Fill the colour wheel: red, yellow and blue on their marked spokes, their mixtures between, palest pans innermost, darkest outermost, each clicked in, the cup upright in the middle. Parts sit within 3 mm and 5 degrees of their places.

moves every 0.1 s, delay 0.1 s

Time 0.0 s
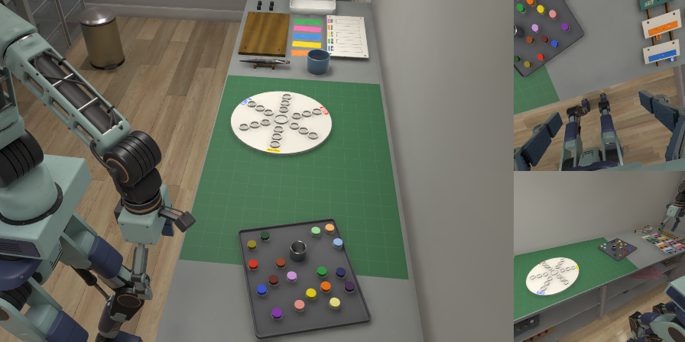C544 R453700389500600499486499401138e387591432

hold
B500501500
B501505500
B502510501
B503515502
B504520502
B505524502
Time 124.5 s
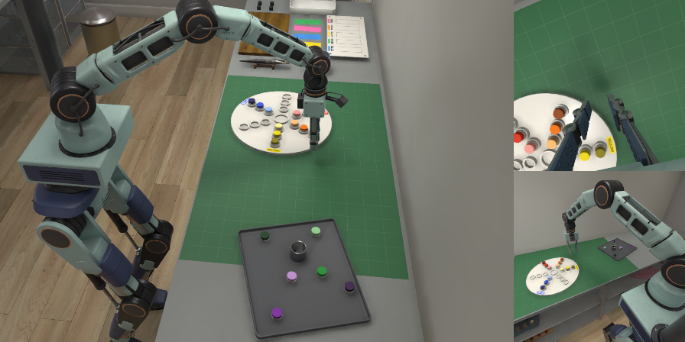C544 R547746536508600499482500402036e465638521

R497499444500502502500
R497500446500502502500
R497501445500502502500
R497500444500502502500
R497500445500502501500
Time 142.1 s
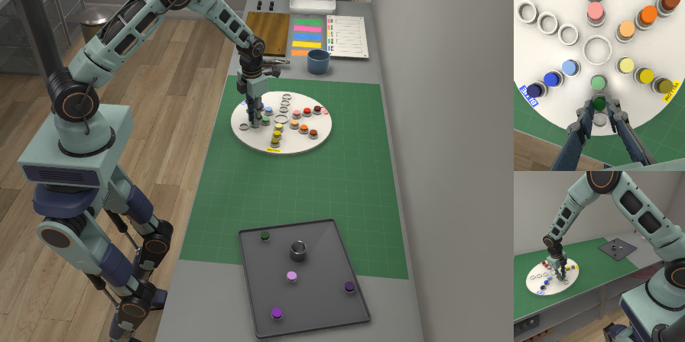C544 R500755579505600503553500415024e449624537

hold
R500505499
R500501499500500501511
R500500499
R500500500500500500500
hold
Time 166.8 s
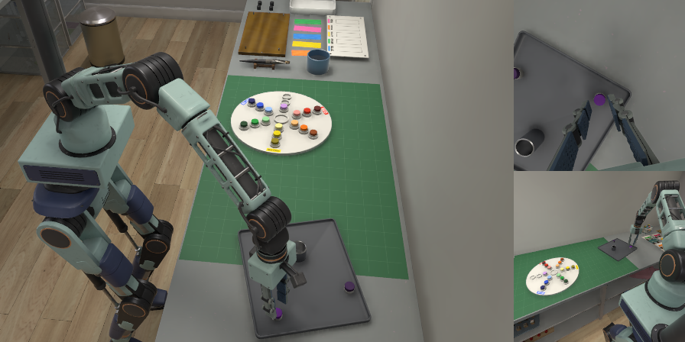C544 R513750398508599494441500419036e450636452

R500517500
R500517500
R500512500500500500482
R500506500
R500502500
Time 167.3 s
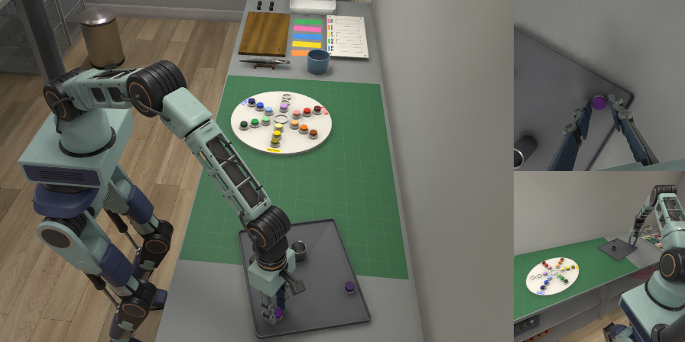C544 R513757398508599494441500419032e452640451

hold
R500500500
hold
hold
R500500500500500500490
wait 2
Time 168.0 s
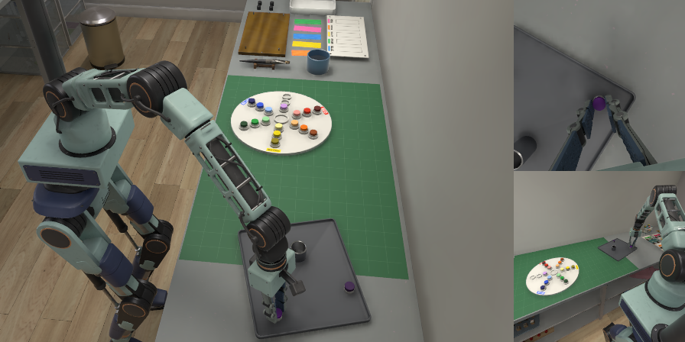C544 R513758398508599494441500419024e452640451

R500491500
R500480502
R501471510500498500500
R501469521500496500500
R502476537500493501500
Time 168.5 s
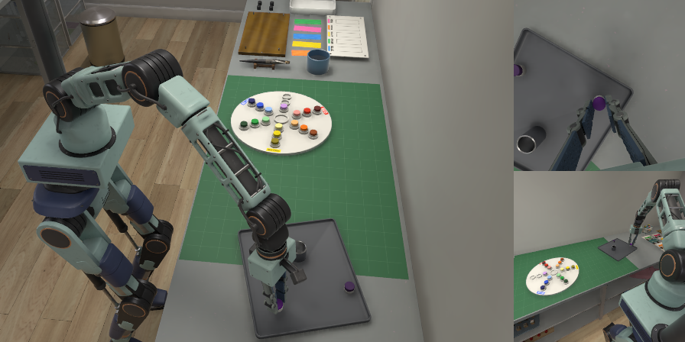C544 R513748401509599494443500418024e450635453

R503487549500490501500
R504496555500489501500
R504499557501489500500
R503500557501489500500
R503500557501488500500
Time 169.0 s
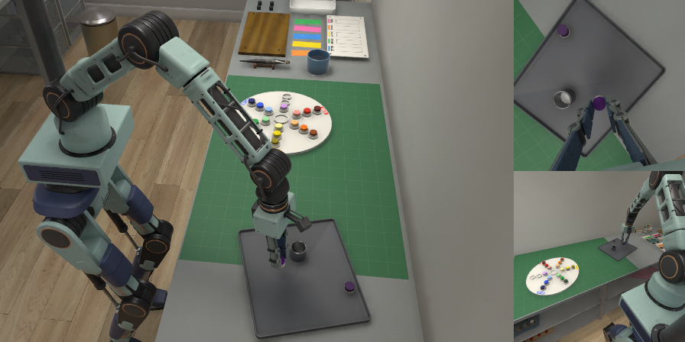C544 R515743428510599495459500409024e448621466

R504500557500489501500
R504500556500489501500
R503500555500489500500
R503499556501489500500
R504499557501489500500
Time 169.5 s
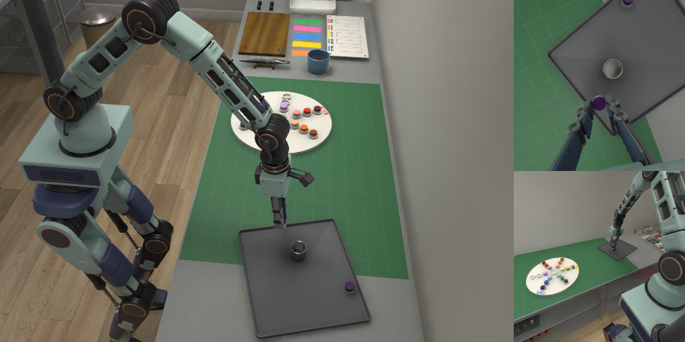C544 R517743459510599497480499402024e448615480

R504500557501489500500
R503501556500489500500
R503500556500489500500
R503500556501488500500
R503500556501488500500
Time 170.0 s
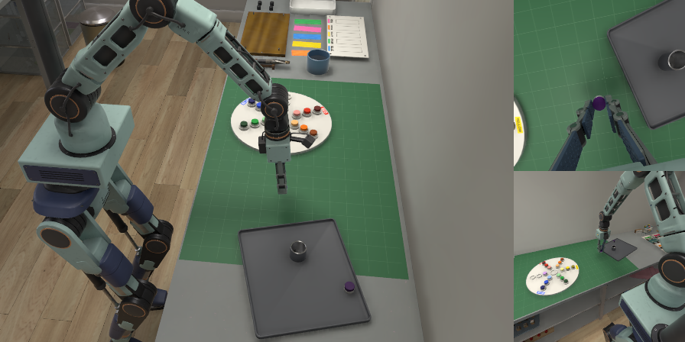C544 R520743491510599500501500400024e449613492

R504500556500489500500
R504500557500489500500
R503500557500489500500
R503500556501489500500
R503500556501489500500
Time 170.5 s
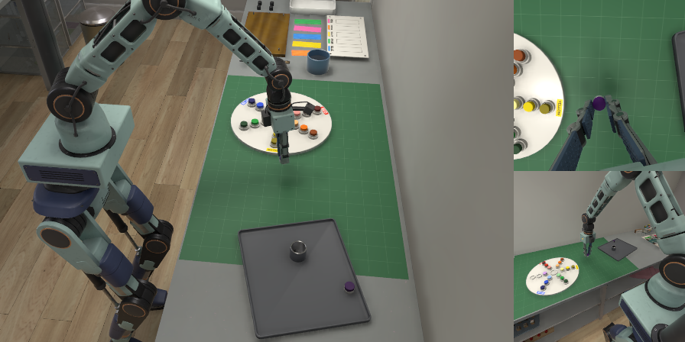C544 R522743522510599502522499403024e451614505

R504500556501489500500
R504500555500489500500
R503500556500489499500
R503500556501489499500
R503500555501489500500
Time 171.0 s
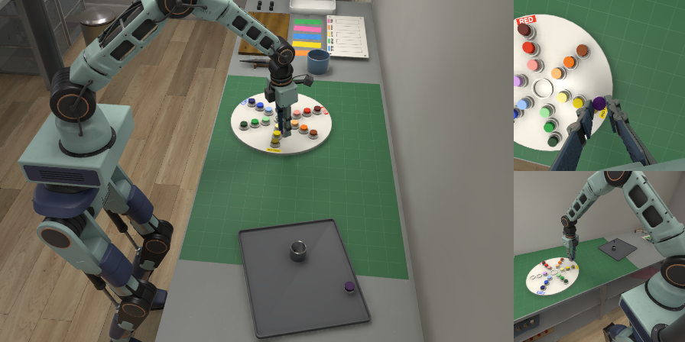C544 R524743553509599504542500409024e454620519

R504500556500489500500
R504500556500489499500
R504500556501489499500
R504500556501489500500
R504501556501489500500
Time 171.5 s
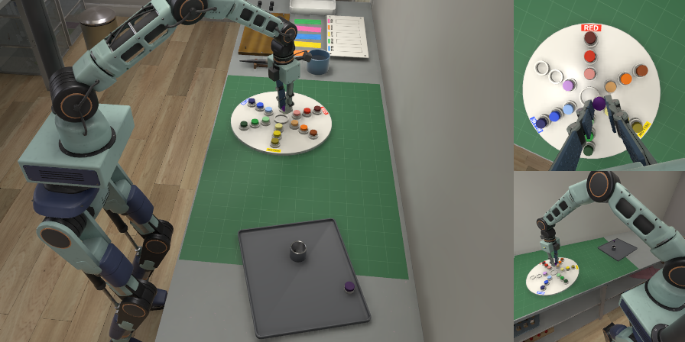C544 R526743584508599506561500420024e457631533

R503502555501489499500
R503506548501490499500
R503510538500492499500
R503511523
R502510511501498499500
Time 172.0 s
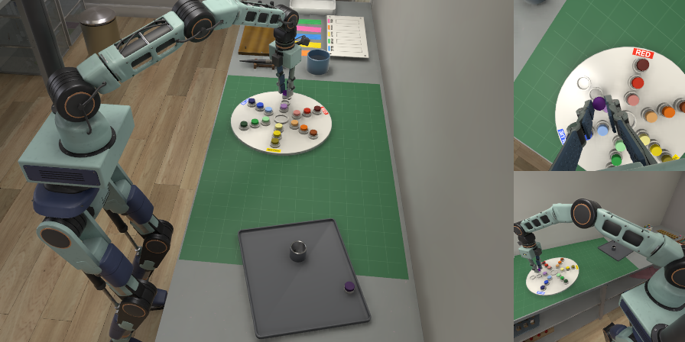C544 R528746609507600507574500432024e459651548

R501506503
hold
R500500500
hold
R500501500
R500507500
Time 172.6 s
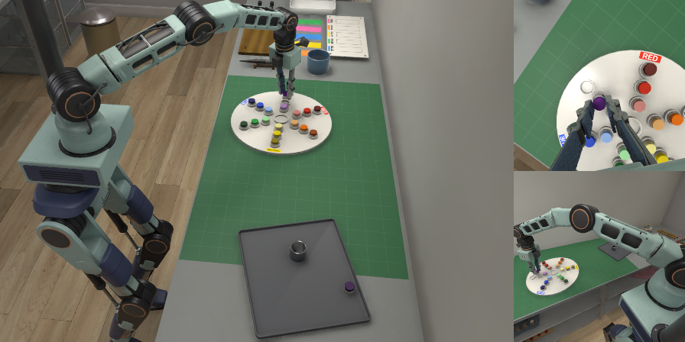C544 R528748611508599508574500433024e459654550

R499514500
R499513500
R500509499
R500507499
R500507500
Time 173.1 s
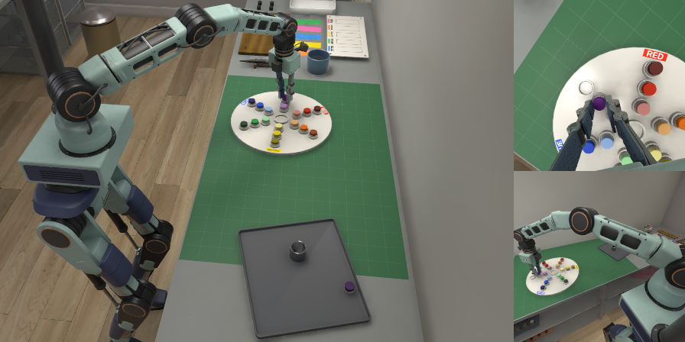C544 R528753610508599508574500433024e460657550

R500506500
R500506500
R500508500
R500511500
hold
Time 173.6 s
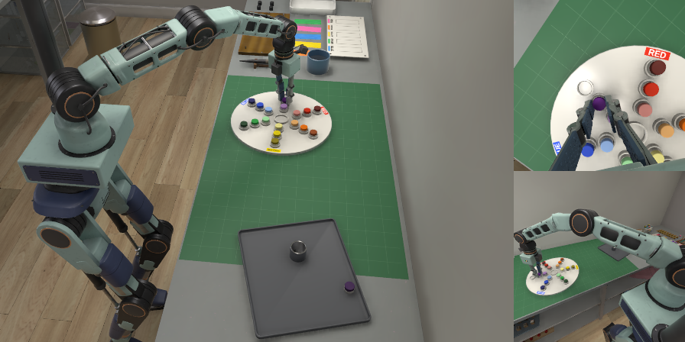C544 R528755610508599508574500433024e460658550

R500511500499500501500
hold
hold
R500506500
R500501500500500501511
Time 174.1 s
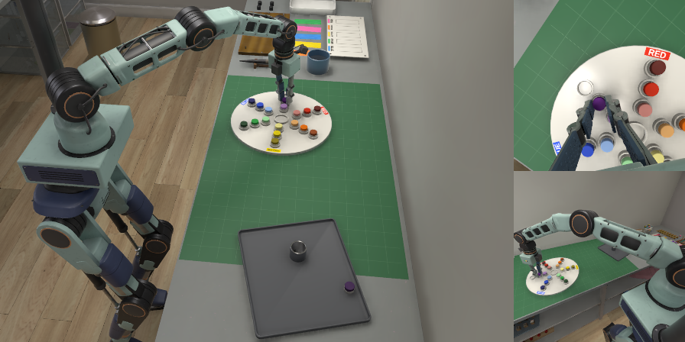C544 R528755610508599508574500433024e460659550

R500500500
R500499500500500500500
hold
R500498500
R500491499
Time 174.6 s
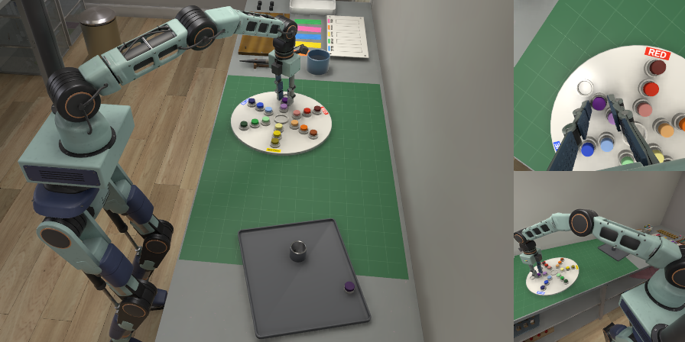C544 R528755610507599508574500433036e460658550

R500482496500501500500
R502479484500503500500
R506481469500505500500
R508487456501508499500
R508494449501510499500
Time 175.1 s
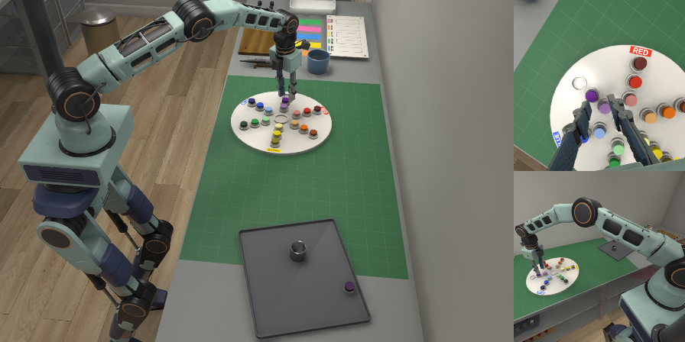C544 R529747603508599507571499430036e459648545

R509498447501510499500
R510500448501510499500
R509500447501510499500
R508500448501510499500
R509500448500510499500
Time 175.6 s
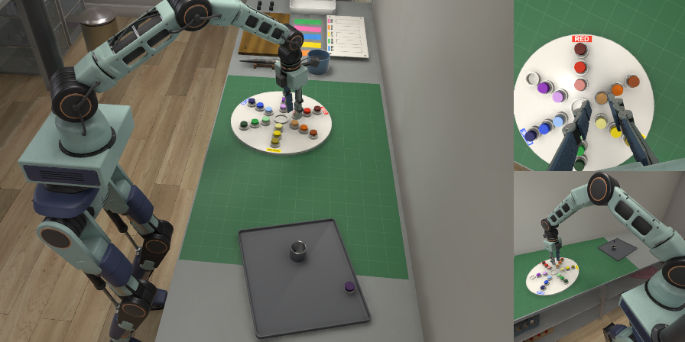C544 R533746577512599508558500419036e460633529

R510500447500510499500
R509500446500510499500
R509500448501509499500
R509500446500510499500
R509500447500510499500
